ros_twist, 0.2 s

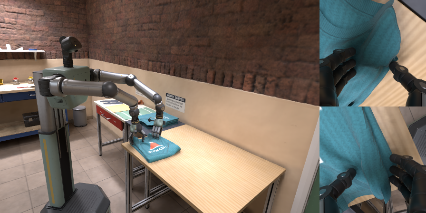R 534 47 38, 10 2 -99, -95 -30 -10, 61, tips 0 -40 145, 23 39 147, 0 39 146, -23 39 147. L 674 172 40, -3 -9 -100, 28 96 -10, 61, tips 0 40 145, 23 -39 147, 0 -39 147, -23 -39 147. Base. Camera 861 -1264 737, -12 95 -30, 99 14 4

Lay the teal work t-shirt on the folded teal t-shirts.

right_twist: {linear: {x: 0.001, y: 0.002, z: -0.017}, angular: {x: 0.00, y: 0.00, z: 0.00}}
right_gripper: {position: 0.062}
right_thumb: {thumb_x: 0.000, thumb_y: 0.000, thumb_z: 0.000}
right_index: {index_x: 0.000, index_y: 0.000, index_z: 0.000}
right_middle: {middle_x: 0.000, middle_y: 0.000, middle_z: 0.000}
right_ring: {ring_x: 0.000, ring_y: 0.000, ring_z: 0.000}
left_twist: {linear: {x: 0.001, y: -0.001, z: -0.012}, angular: {x: 0.00, y: 0.00, z: 0.00}}
left_gripper: {position: 0.061}
left_thumb: {thumb_x: 0.000, thumb_y: 0.000, thumb_z: 0.000}
left_index: {index_x: 0.000, index_y: 0.000, index_z: 0.000}
left_middle: {middle_x: 0.000, middle_y: 0.000, middle_z: 0.000}
left_ring: {ring_x: 0.000, ring_y: 0.000, ring_z: 0.000}
cmd_vel: {linear: {x: 0.000, y: 0.000}, angular: {z: 0.00}}
